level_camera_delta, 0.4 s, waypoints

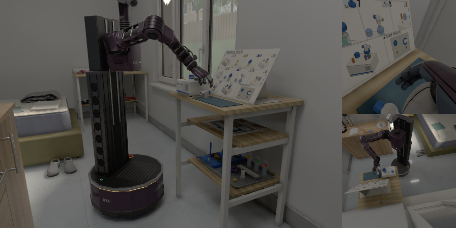R 193 165 1314, 29 91 31, 69 3 -72, 61, tips 13 2 105, 20 76 105, 5 76 106, -8 34 56, -18 33 50. Base. Camera 1024, 0 25 97, 100 1 0

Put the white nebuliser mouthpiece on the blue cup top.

R501527500500499500493t500503500i500496500m500495500r500500499l500500500 B500500500
